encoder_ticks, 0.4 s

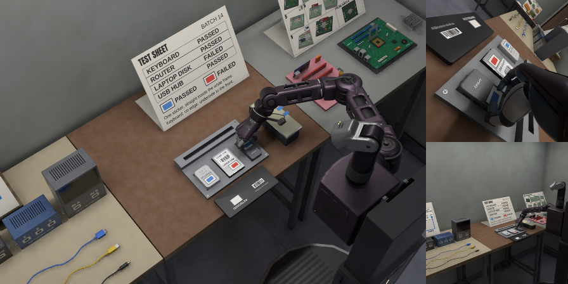R joints 79 33 -90 93 104 -52 -39, 483 6 825, 0 4 -100, 0 100 4, 14, tips 14 21 90, 14 58 92, 6 37 62, -8 34 56, -18 33 50. Torso joints 568. Base. Camera -318 766 2430, 45 -35 -82, -63 -78 -2
2948,2426,1027,3101,3236,1458,1601,14,14,21,90,14,58,92,6,37,62,-8,34,56,-18,33,50,568,0,0,2048

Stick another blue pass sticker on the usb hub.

2945,2419,1025,3096,3233,1461,1601,14,14,21,90,13,58,92,6,37,62,-8,34,55,-18,33,50,568,0,0,2048
